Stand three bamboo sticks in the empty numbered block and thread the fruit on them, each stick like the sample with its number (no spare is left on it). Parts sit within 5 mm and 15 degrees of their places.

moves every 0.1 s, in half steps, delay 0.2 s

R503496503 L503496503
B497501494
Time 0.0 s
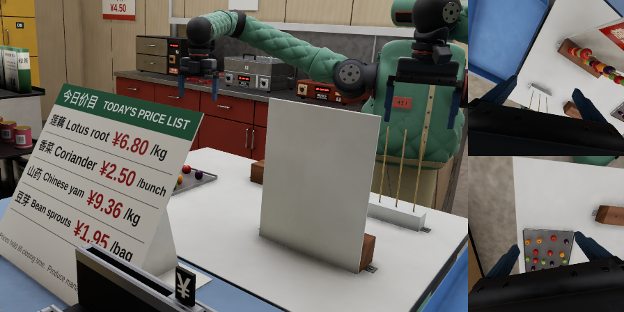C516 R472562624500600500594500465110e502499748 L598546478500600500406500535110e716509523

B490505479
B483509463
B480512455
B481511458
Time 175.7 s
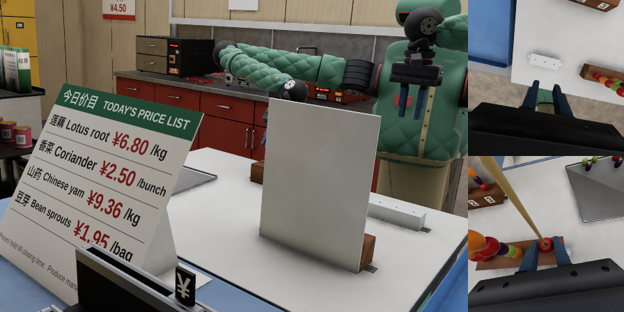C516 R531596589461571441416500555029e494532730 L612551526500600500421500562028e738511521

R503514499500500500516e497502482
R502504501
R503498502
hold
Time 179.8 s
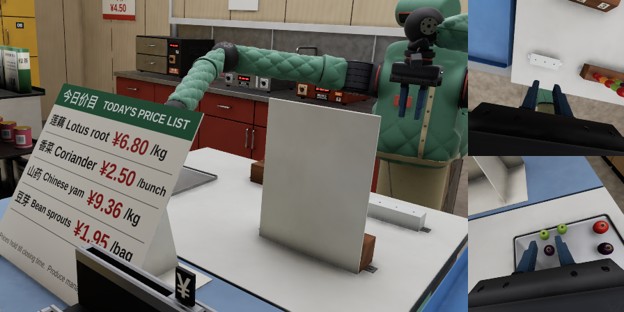C516 R434609550456570444422500562036e493532697 L612551526500600500421500562028e739510521

R503522502
R504508500
hold
R503496502
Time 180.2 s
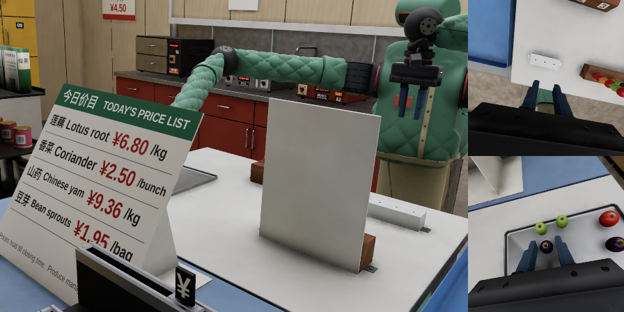C516 R434617550456571444422500562036e493534696 L612551526500600500421500562028e739510521

R503496502500500500485
hold
hold
hold
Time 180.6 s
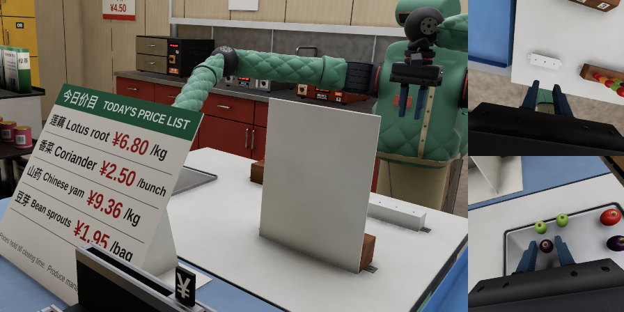C516 R435617550456571444422500562025e493534696 L612551526500600500421500562028e739510521

hold
R503496502500500500497
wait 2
R503474502
R505450503e503484488
R524430510e502474504
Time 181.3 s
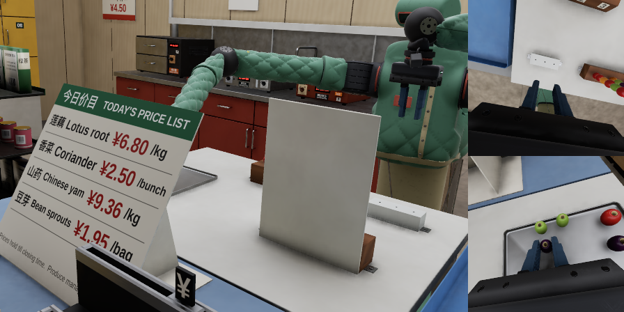C516 R435617550456571445422500562023e493534696 L612551526500600500421500562028e739510521

R548420521
R565428532
R578436537
R583442540500498500500
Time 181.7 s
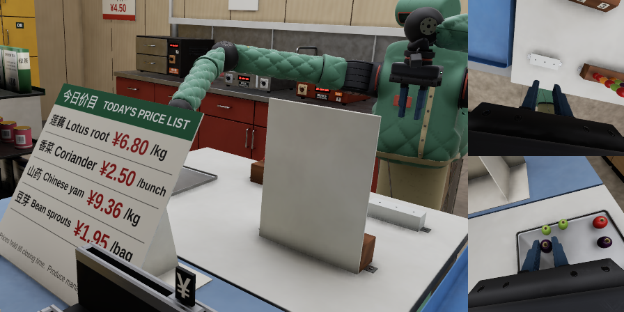C516 R441602553456570444422500562023e493528706 L612551526500600500421500562028e739510521

R584446543e502488543
R584448543501498498500e504486537
R587446542
R586446544503498499500
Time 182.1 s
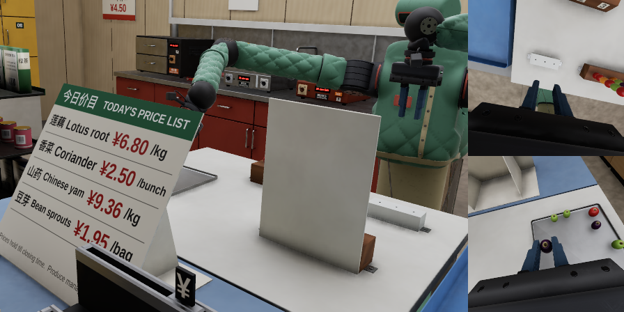C516 R459590562456570444421500561023e494525719 L612551526500600500421500562028e739510521

R583446545502496501500
R583446545
R584446543
R584446543501498498500e505490526
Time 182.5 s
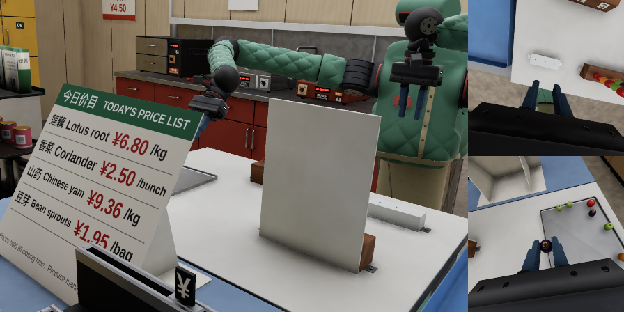C516 R477578572457570443420499560023e495526731 L612551526500600500421500562028e739510521

R584446543
R584446543500498500500
R587448542
R585448541501496498500
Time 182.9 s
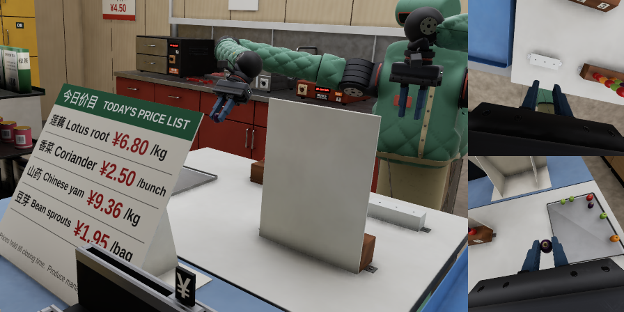C516 R492568580458570443419500559023e496525737 L612551526500600500421500562028e739510521

R586448540
R589450539e502482504
R590454537500496500500e505478496
R590466528
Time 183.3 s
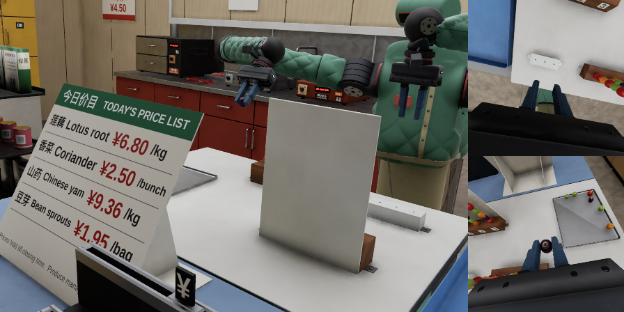C516 R511557590459570442418500558023e498525743 L612551526500600500421500562028e738510521

R584480520501496498500
R566494511
R549504504500498500500
R530506501
